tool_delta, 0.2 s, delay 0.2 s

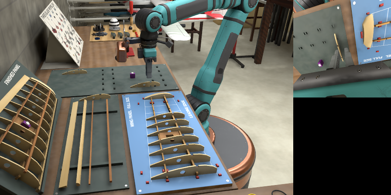R 10 478 1061, 1 100 -2, 14 -2 -99, 16. Camera 538, 0 49 87, 100 0 0

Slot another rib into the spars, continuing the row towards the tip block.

R498485514502499499500
